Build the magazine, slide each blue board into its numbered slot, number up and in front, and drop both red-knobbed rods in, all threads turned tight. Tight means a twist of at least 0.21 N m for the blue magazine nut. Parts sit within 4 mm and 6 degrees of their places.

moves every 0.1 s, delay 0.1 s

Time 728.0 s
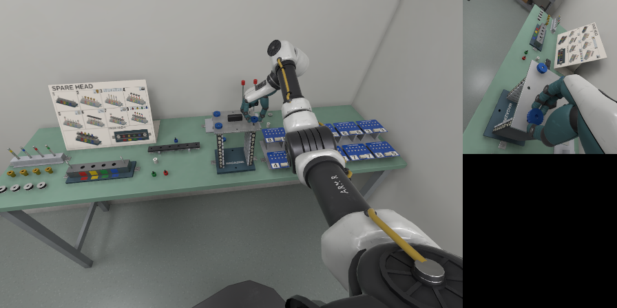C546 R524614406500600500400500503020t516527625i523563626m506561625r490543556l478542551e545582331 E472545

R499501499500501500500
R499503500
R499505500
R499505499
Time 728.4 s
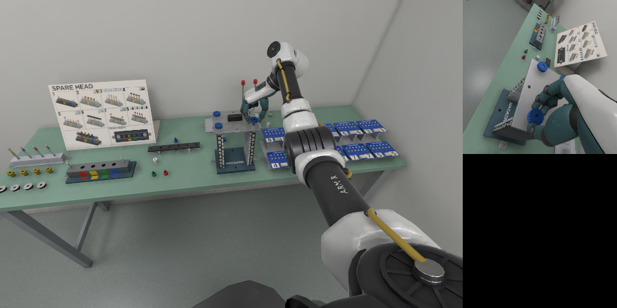C546 R523616406500600500400500504020t516527625i523563626m506561625r490543556l478542551e545581331 E472545

R500505498
R500503498
R500501498
Rt499517496
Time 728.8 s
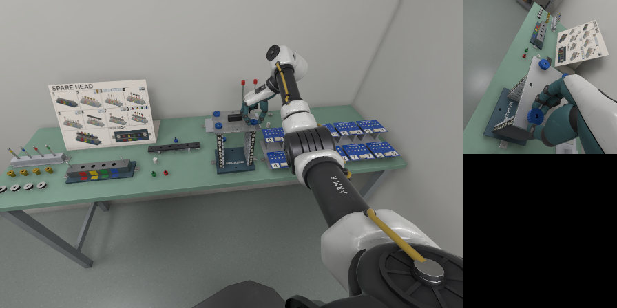C546 R524618406500600500400500504020t516527625i523563626m506561625r490543556l478542551e545582331 E472545

hold
hold
R500498497500501500500
R501498496500504500500
R501498497500514500500
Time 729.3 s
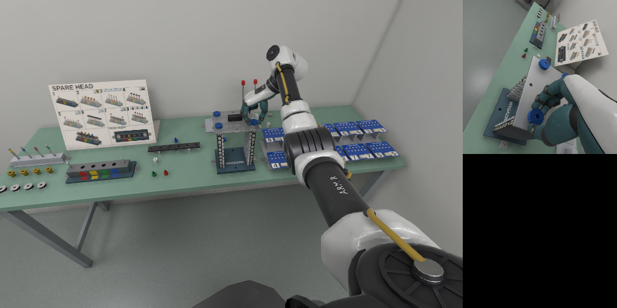C546 R524618406500600500400500506020t515527625i523563626m506561625r490543556l478542551e546583330 E472545

R501498497500524500500
R501498497500536500500
R500498497500544500500
R500498497500550500500t504516496
